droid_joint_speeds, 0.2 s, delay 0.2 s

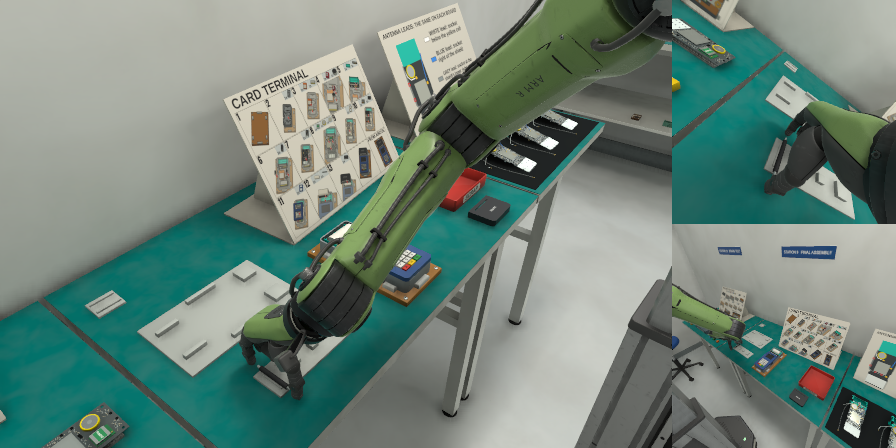R joints -29 41 101 -76 106, 250 -480 837, 0 1 -100, 6 -100 -1, 53, tips 15 0 125, 15 93 126, 6 43 74, -10 40 66. Torso joints 851. Base. Camera 550 -73 1443, -60 -56 -57, -69 73 0

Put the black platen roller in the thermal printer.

[0.01, -0.01, -0.02, 0.01, -0.01, 0.45, 0.000, 0.000, 0.000, 0.000, 0.000, 0.000, 0.000, 0.000, 0.000, 0.000, 0.000, 0.000, 0.005, 0.000, 0.000, 0.00]
